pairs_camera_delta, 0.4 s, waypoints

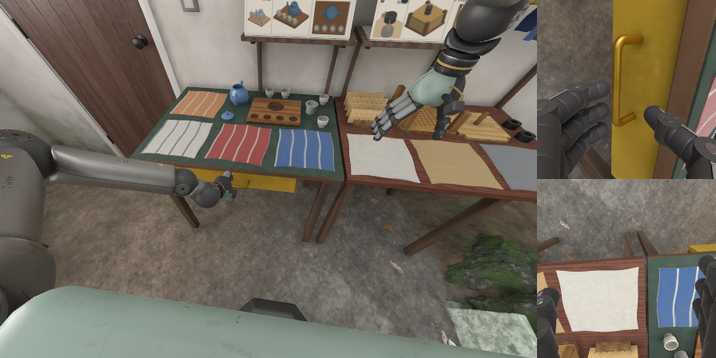R 350 -119 490, 0 62 78, -99 -10 8, 126, tips 0 -75 145, 23 74 147, 0 74 147, -23 74 147. L -156 24 793, 9 -10 99, 12 -99 -11, 32, tips 0 26 145, 23 -24 147, 0 -24 147, -23 -24 147. Base. Camera 1379, 0 -62 -78

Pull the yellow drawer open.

R: position x=+0 y=+0 z=+0 | L: position x=+5 y=+5 z=+62 rotation rx=+0.4 ry=-0.1 rz=-2.0 grip=+1 thumb thumb_x=+0 thumb_y=+0 thumb_z=+0 index index_x=+0 index_y=+0 index_z=+0 middle middle_x=+0 middle_y=+0 middle_z=+0 ring ring_x=+0 ring_y=+0 ring_z=+0 | base forward=+0 left=+0 turn_left=+0.0
